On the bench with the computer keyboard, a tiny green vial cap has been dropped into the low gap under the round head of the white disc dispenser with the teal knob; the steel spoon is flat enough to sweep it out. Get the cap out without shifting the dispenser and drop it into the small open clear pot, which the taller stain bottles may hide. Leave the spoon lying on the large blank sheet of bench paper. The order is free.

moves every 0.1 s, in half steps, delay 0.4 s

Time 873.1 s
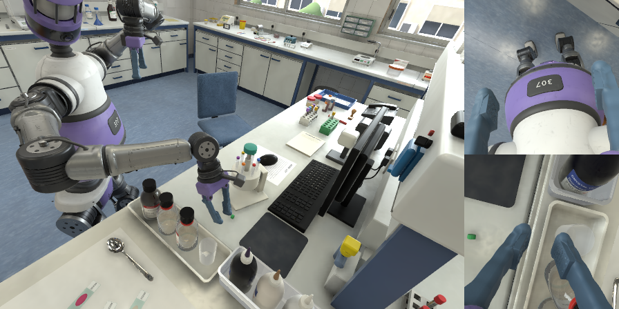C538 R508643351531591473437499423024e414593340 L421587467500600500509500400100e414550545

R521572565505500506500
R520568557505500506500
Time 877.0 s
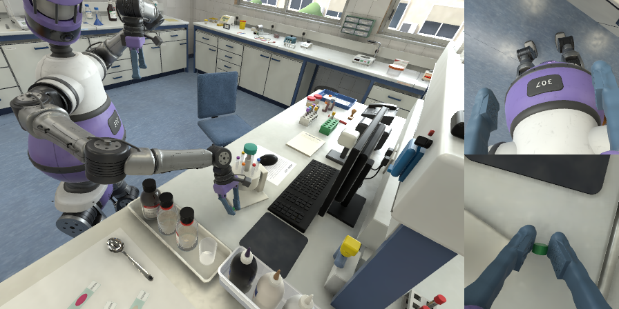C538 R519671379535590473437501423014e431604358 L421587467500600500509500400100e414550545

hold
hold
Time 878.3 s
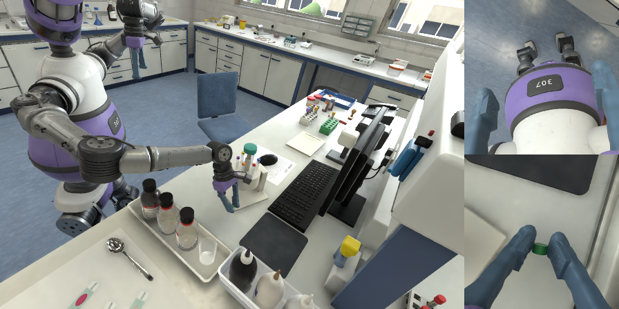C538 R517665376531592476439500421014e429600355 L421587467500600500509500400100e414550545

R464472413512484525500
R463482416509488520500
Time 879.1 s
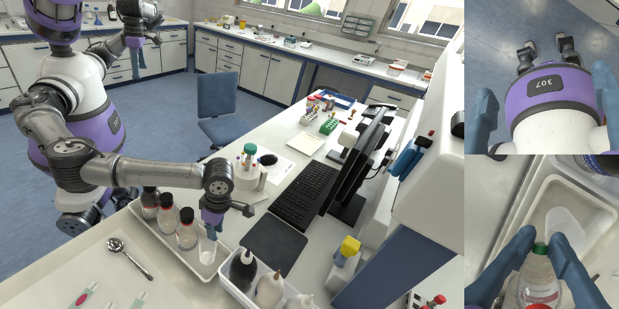C538 R501651340501600500457501410014e421597346 L421587467500600500509500400100e414550545

hold
R500500500500500500513
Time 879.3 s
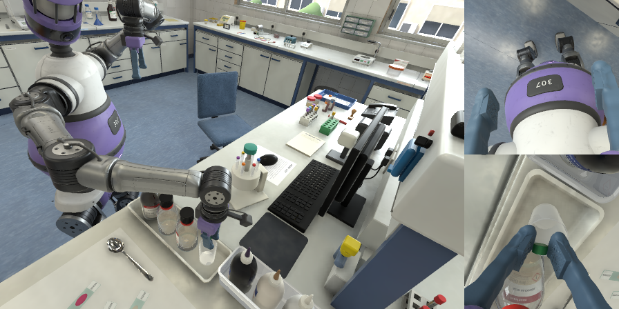C538 R500653336500600500458500409014e420598345 L421587467500600500509500400100e414550545

hold
hold
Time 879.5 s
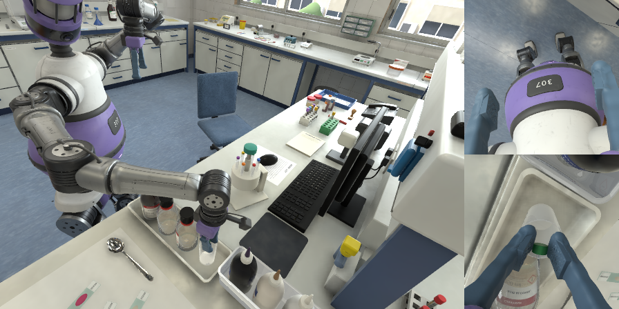C538 R499654335500600500458500409014e420598345 L421587467500600500509500400100e414550545

hold
R501496502
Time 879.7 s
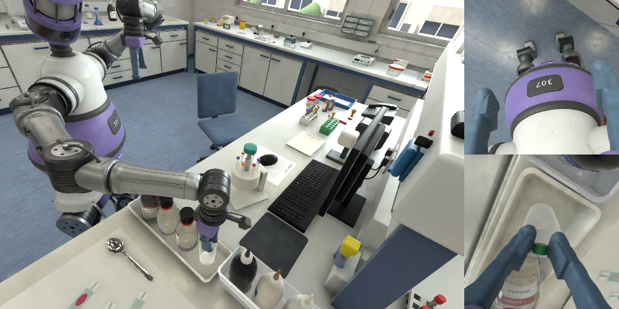C538 R499654335500600500458500409014e420598344 L421587467500600500509500400100e414550545

R498472505
R492444511
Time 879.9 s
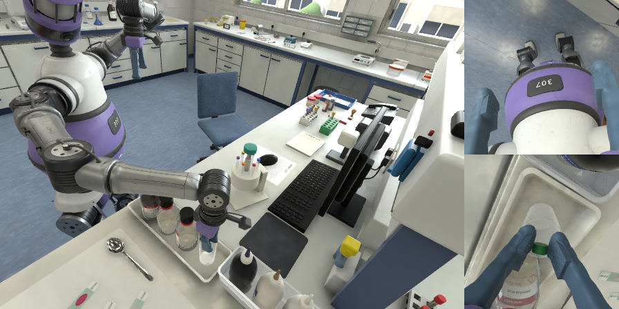C538 R499654335500600500458500409020e420598344 L421587467500600500509500400100e414550545

R483422517
R479410521501500502536
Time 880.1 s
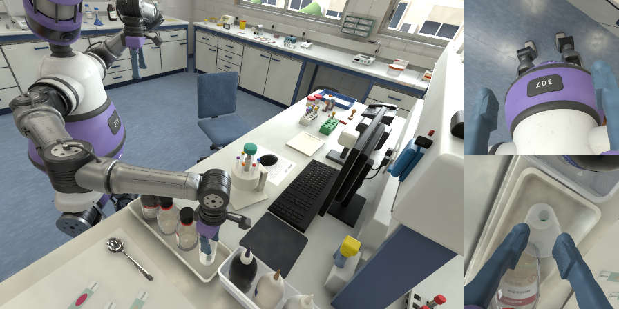C538 R499654335500600500458500409027e420598344 L421587467500600500509500400100e414550545

R473408523
R469416523500500500540
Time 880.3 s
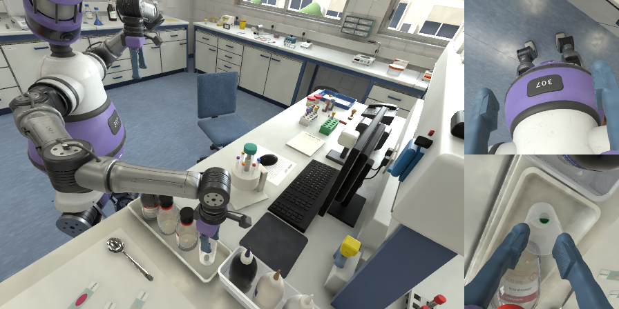C538 R499651335500600500458500409027e419597344 L421587467500600500509500400100e414550545

R472432520500500500538
R480452514
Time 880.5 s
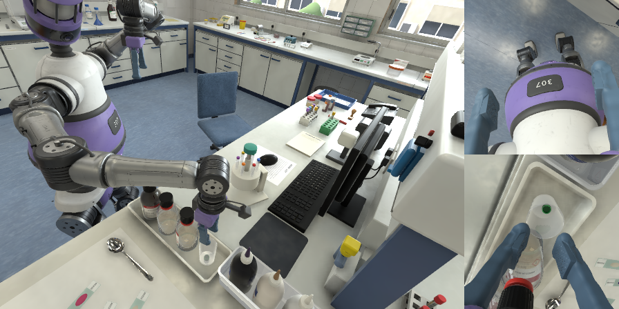C538 R497643337500600500458500409027e418594343 L421587467500600500509500400100e414550545

R490476507
R497494504
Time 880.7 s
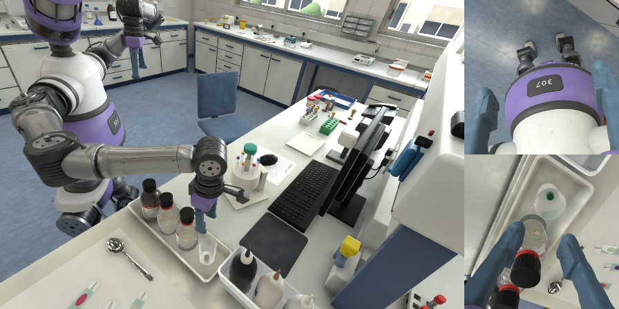C538 R495632340500600500458500409049e416590342 L421587467500600500509500400100e414550545

hold
hold
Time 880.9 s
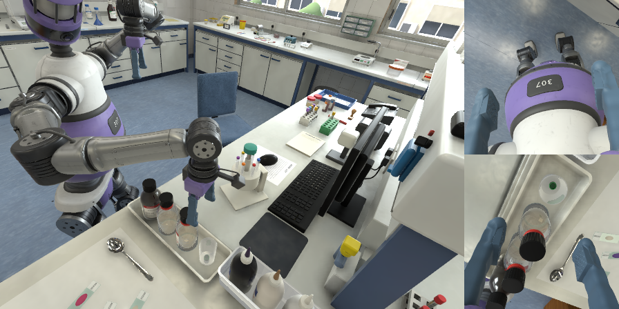C538 R491624342500600500458500409083e413588340 L421587467500600500509500400100e414550545

hold
hold
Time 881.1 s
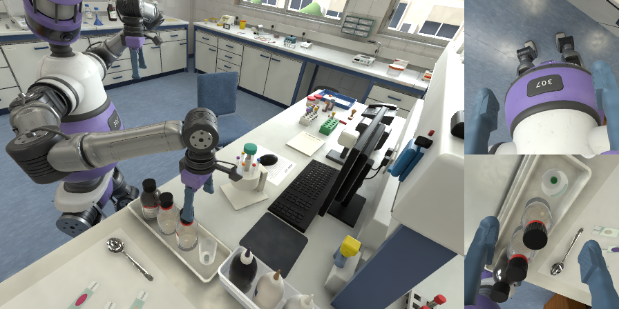C538 R490621343500600500458500409087e413587340 L421587467500600500509500400100e414550545

hold
hold
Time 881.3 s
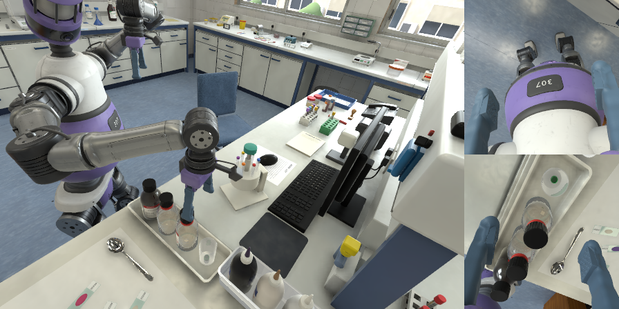C538 R490621343500600500458500409087e413587340 L421587467500600500509500400100e414550545

hold
hold
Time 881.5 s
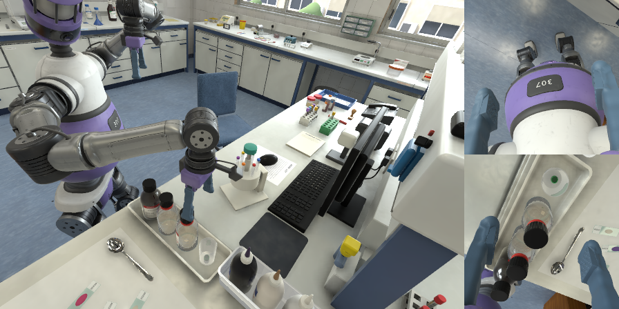C538 R490621343500600500458500409087e413587340 L421587467500600500509500400100e414550545

hold
hold
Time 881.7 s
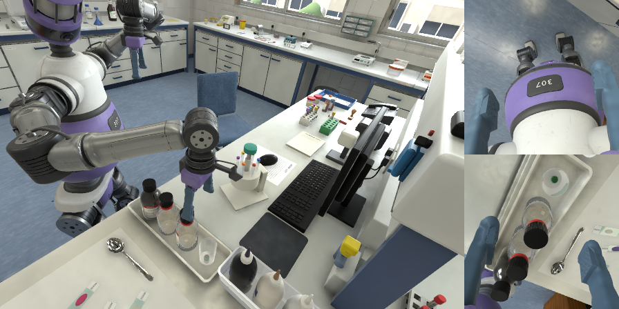C538 R490621343500600500458500409087e413587340 L421587467500600500509500400100e414550545

hold
hold
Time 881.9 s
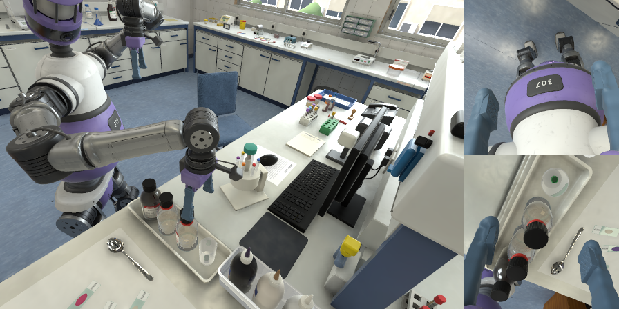C538 R490621343500600500458500409087e413587340 L421587467500600500509500400100e414550545

done
